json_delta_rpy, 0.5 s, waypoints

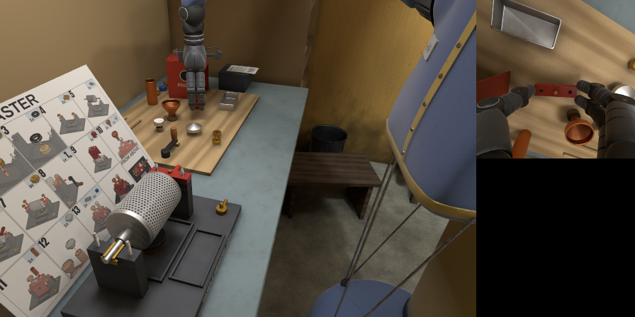R 723 -311 862, -1 1 -100, -28 96 1, 74, tips 0 -49 177, 15 48 178, -15 48 178. Camera 420 673 1293, 13 -83 -55, -98 -18 3

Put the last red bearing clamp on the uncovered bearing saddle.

{"arm": {"position": {"x": -19.6, "y": 185.8, "z": 67.1}, "rotation": {"roll": 0.3, "pitch": 0.2, "yaw": 18.9}, "grip": 0.39, "thumb": {"thumb_x": 0.0, "thumb_y": 7.9, "thumb_z": -0.7}, "index": {"index_x": 0.0, "index_y": -5.9, "index_z": -0.1}, "middle": {"middle_x": 0.0, "middle_y": -6.3, "middle_z": -0.8}}}
